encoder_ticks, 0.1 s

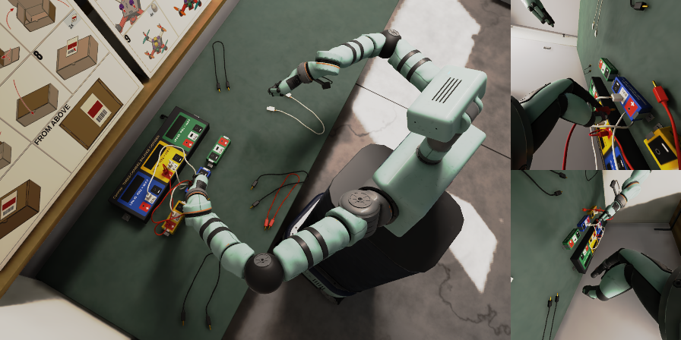R joints 76 36 -53 108 -148 74 140, 520 41 213, 64 0 -77, 0 100 0, 10, tips 12 23 105, 13 56 106, 6 36 62. L joints 71 99 -94 98 -15 25 43, 503 434 98, 55 11 -82, -33 94 -9, 1, tips 14 -30 105, 13 -49 105, 6 -38 53. Torso joints 260. Base. Camera 122 681 1333, 20 -32 -93, -73 -68 8
2909,2458,1450,3272,364,2888,3646,10,12,23,105,13,56,106,6,36,62,2856,3175,975,3164,1879,2333,2540,1,14,-30,105,13,-49,105,6,-38,53,260,0,0,2048

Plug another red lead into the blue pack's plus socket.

2910,2458,1450,3272,364,2889,3646,11,12,23,105,13,56,106,5,36,62,2906,3149,926,3143,1794,2351,2573,1,14,-39,102,15,-40,102,5,-38,53,259,0,0,2048
